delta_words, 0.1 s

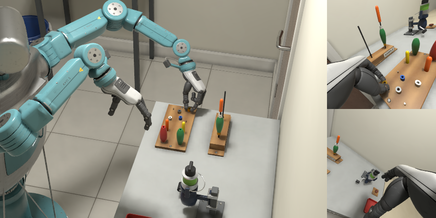R -89 1049 1154, 0 100 0, 91 0 -40, 96, tips 15 -12 123, 21 106 124, 4 106 125. L 109 1341 1536, -24 91 -35, -83 -1 56, 2, tips 15 -34 125, 16 -59 125, 6 -44 68. Camera 1374, 1 66 75, 100 -1 0

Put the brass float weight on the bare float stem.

R right 0 L right 3 up 36 near 1 ccw 4 close 2t500496499i500503499m500500499
